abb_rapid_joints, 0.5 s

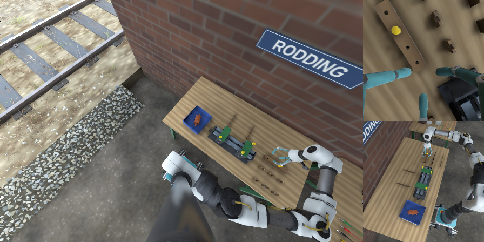R joints 69 70 -72 71 -93 88 60, 524 -505 144, -4 6 -100, -50 86 7, 51, tips 0 -32 200, 27 16 199, -28 16 199. Torso joints 470. Base. Camera 22 22 1120, 29 23 -93, 61 -79 -1
MoveAbsJ [69.4,69.6,-71.9,70.8,-93.3,88.2,60.1], vmax, fine, tool0;
g_MoveTo 50.6;
Set_thumb [0.0,-31.8,199.8];
Set_index [27.4,15.6,199.3];
Set_middle [-27.7,15.6,199.2];
Set_torso [470.4];
Set_base [0.0,0.0,0.0];

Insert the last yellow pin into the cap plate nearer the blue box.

MoveAbsJ [66.9,66.5,-71.6,50.2,-93.1,84.1,42.3], vmax, fine, tool0;
g_MoveTo 50.8;
Set_index [27.4,15.7,199.2];
Set_middle [-27.6,16.2,199.0];
Set_base [0.0,-0.2,0.0];
